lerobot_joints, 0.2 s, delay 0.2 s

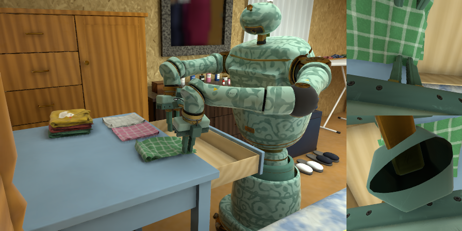R joints 101 3 -79 66 117 -109 7, 601 38 883, 7 13 -99, 100 -1 7, 15. L joints 97 31 -82 81 124 -99 -19, 600 130 836, -3 -25 -97, -99 14 -1, 10. Torso joints 192. Base. Camera 1046 801 1204, -48 -82 -30, -86 51 -1
{"right_j1.pos": 101.2, "right_j2.pos": 3.0, "right_j3.pos": -78.8, "right_j4.pos": 66.3, "right_j5.pos": 116.8, "right_j6.pos": -109.0, "right_j7.pos": 7.5, "right_grip.pos": 14, "left_j1.pos": 96.9, "left_j2.pos": 31.5, "left_j3.pos": -82.2, "left_j4.pos": 80.9, "left_j5.pos": 123.5, "left_j6.pos": -99.0, "left_j7.pos": -19.5, "left_grip.pos": 9, "t1.pos": 192.1, "forward.pos": 0.0, "left.pos": 0.0, "turn_left.pos": 0.0}

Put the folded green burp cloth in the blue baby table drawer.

{"right_j1.pos": 101.2, "right_j2.pos": 3.0, "right_j3.pos": -78.8, "right_j4.pos": 66.2, "right_j5.pos": 116.7, "right_j6.pos": -108.9, "right_j7.pos": 7.3, "right_grip.pos": 14, "left_j1.pos": 96.7, "left_j2.pos": 30.9, "left_j3.pos": -82.3, "left_j4.pos": 80.8, "left_j5.pos": 123.0, "left_j6.pos": -98.5, "left_j7.pos": -18.8, "left_grip.pos": 9, "t1.pos": 192.1, "forward.pos": 0.2, "left.pos": 0.1, "turn_left.pos": 0.0}
